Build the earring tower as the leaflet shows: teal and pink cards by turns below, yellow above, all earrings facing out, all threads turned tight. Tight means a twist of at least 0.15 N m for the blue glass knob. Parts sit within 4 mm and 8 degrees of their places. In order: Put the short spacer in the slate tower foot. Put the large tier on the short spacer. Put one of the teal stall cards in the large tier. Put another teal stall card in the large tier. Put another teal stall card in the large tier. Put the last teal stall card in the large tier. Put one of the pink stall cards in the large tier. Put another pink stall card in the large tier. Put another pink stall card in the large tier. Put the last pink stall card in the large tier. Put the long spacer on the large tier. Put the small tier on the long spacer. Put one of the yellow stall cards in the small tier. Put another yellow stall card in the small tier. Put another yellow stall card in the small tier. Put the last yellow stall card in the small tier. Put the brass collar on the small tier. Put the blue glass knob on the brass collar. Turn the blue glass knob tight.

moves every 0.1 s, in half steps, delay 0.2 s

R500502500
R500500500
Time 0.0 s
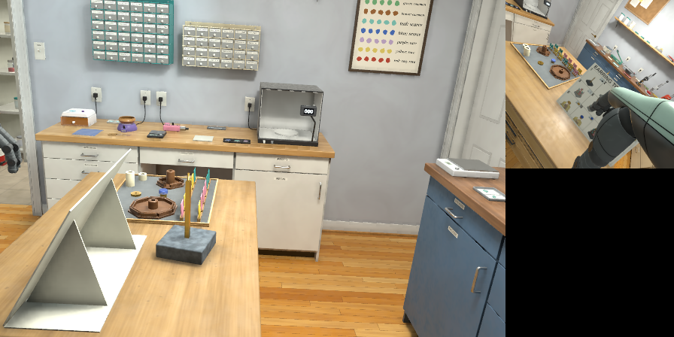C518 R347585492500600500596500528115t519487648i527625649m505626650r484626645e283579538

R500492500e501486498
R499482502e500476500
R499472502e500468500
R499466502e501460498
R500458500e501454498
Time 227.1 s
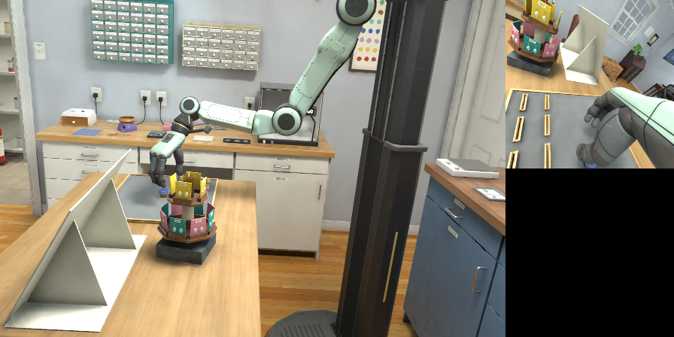C518 R435628601503600497439499421042t519524648i530586650m508585650r487549579e532570613

R491532516i500501500
R498524503502498501500m500501500
R501514498
hold
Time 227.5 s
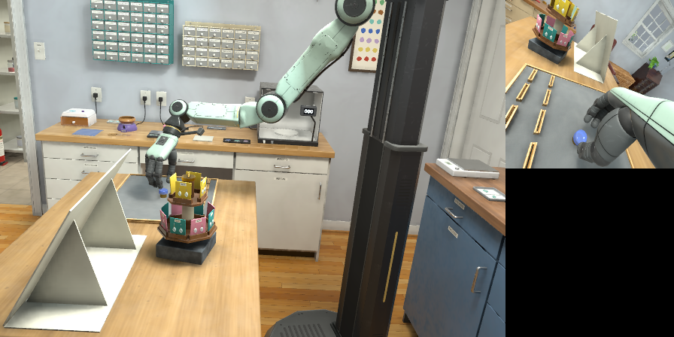C518 R430634610500600499453499412040t519526648i530586650m508586650r487548580e521563618

hold
hold
hold
R500512500
R500524500
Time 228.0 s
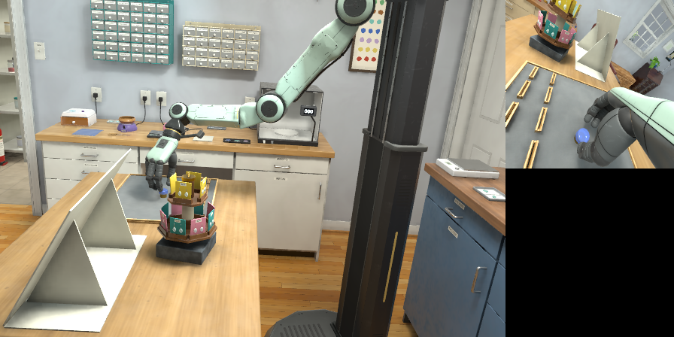C518 R430636610500600500453500411041t519526648i531586650m508586650r487549580e521562618

R499524502
R499518502i500499500m500498500
R502512501t500504500i500495500m500495500
R503504499
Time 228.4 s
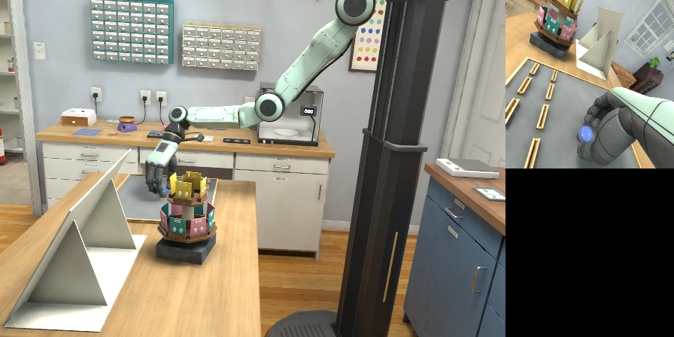C518 R430639610500600500453500411041t519526648i531586650m508586650r487549580e520562619

Rt500504500i500495500m500495500
Rt500503500i500495500m500495500
Rt500503500i500495500m500495500
Rt500503500i500495500m500495500
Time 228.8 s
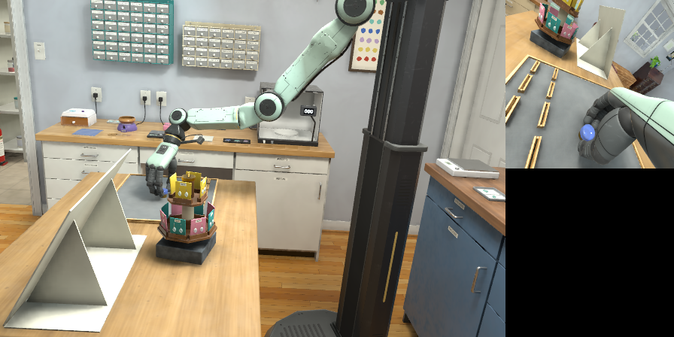C518 R430641610500600500453500412032t520530648i531581650m508581650r487549580e520561619

Rt500503500i500495500m500498500
R500500500t499500500i500499500
Rt500505499i500499499m500498499r500500498
Rt501510498i499497499m500495498r500500496
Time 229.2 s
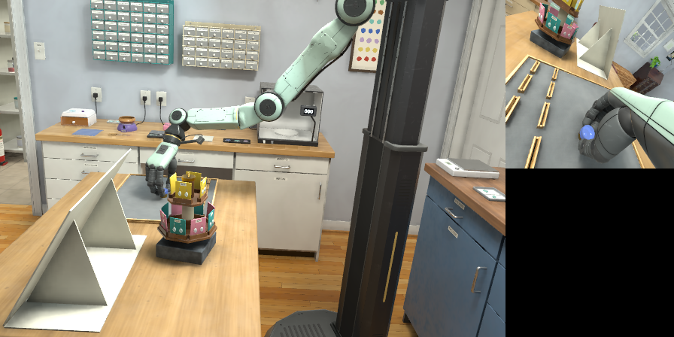C518 R430641610500600500453500412025t520532649i531576650m508576650r487549580e520561619

Rt501509498m500496498
R500496500t501509498i499495499m500495498r500500496
R501478496r500500497
R505456486500498500500t501509498m500494498r500500497
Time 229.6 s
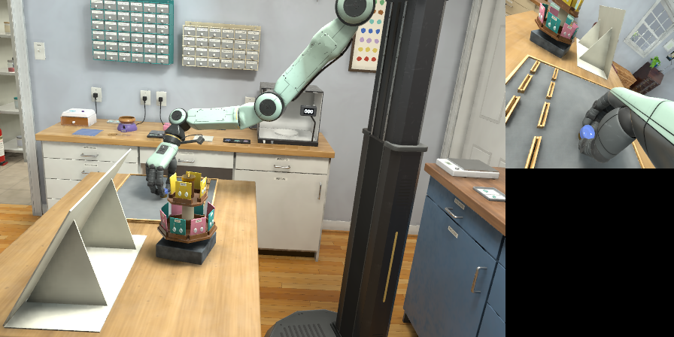C518 R430641610500600500453500412024t520533648i530576650m508576650r487549577e520561619

R514440454499490502500r500501497
R525430420499482502500t501510498r500501497
R532430401499478502500t501512497i500494498r500501497
R534430390499476502500t501513497m499494498r500501497
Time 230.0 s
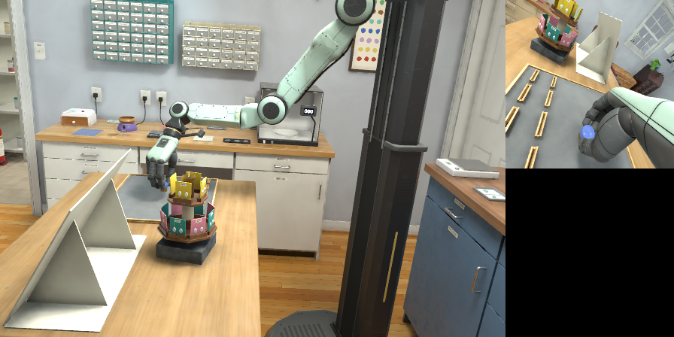C518 R431632605499600499456499410023t520533648i530575650m508575650r487549573e524564616

R534430387497474501500i499494498r500501497
R532428389497474501500r500501498
R536428391497474501500r500501499
R537428390496474499500
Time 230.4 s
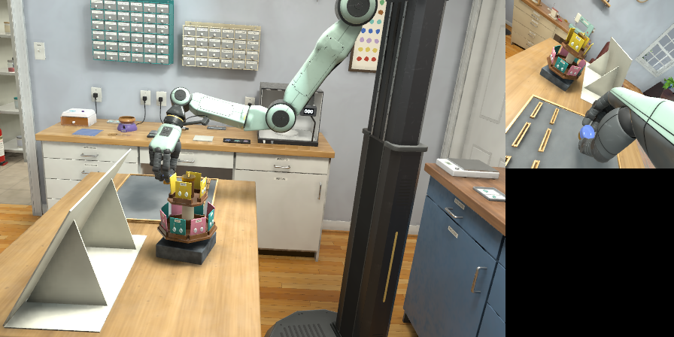C518 R438618585497600499471498404023t520533648i531575650m508575650r487550569e528568607

R538428388497474498500
R540428389499474497500
R541430390499474497500
R542432388499474497500
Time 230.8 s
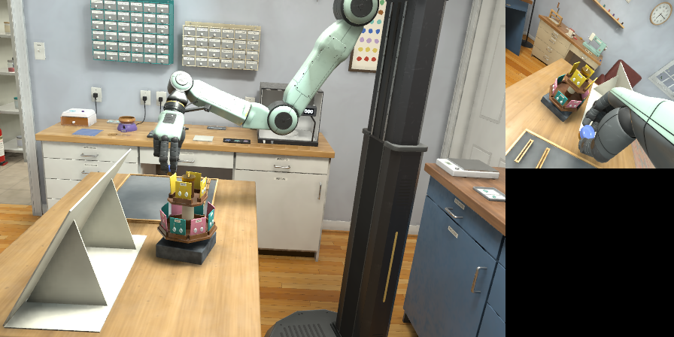C518 R447600558496600497493497400023t520533648i531575650m507575650r487551568e528568598

R545438392499474497500
R545446400502476497500
R539464415502480497500
R532484435502484497500
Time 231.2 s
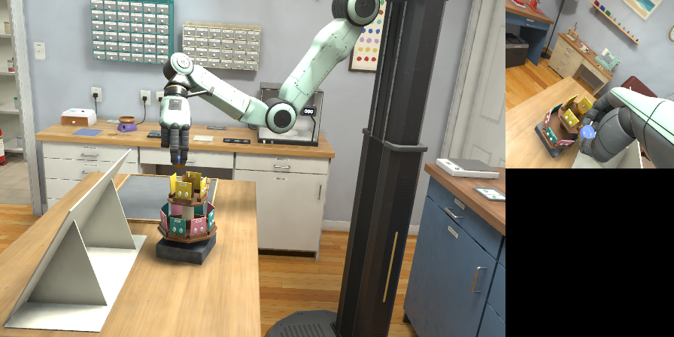C518 R456586534498600498512498401023t520533648i531575650m507575650r487551568e523564587

R520506463
R507520486
R501516498498498499500
R500504500
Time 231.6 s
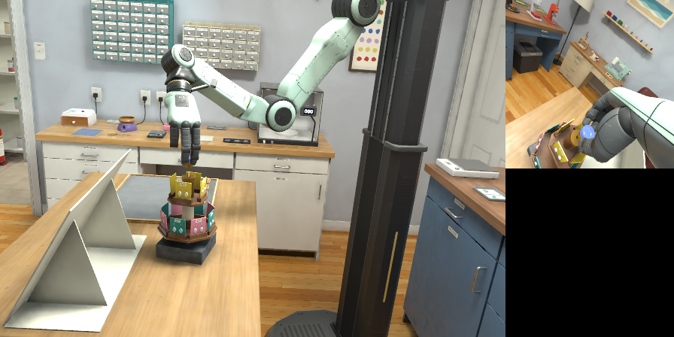C518 R463582519500600500524501403023t520533648i531575650m507575650r487551568e522561579

hold
hold
hold
hold
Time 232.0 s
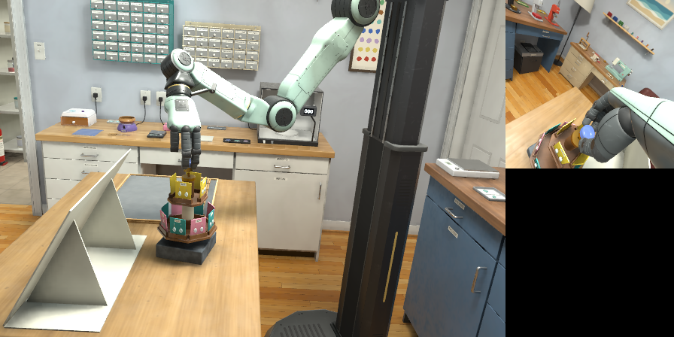C518 R463584519500600500525500403023t520533648i531575650m507575650r487551568e523561579

R502506501
R502512501501500498500
R502514501
R500512500
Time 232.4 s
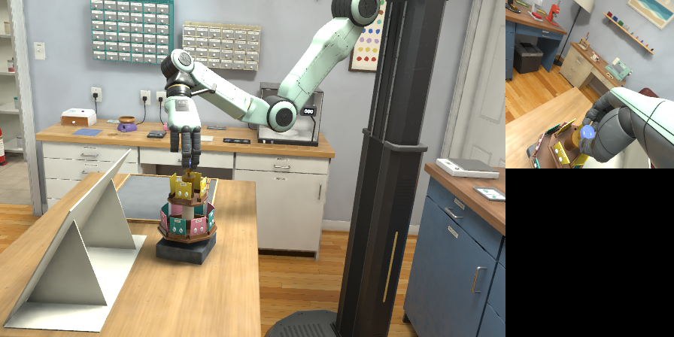C518 R464584519500600500525500403023t520533648i531575650m507575650r487551568e523561579

hold
hold
hold
R500500500500538500500
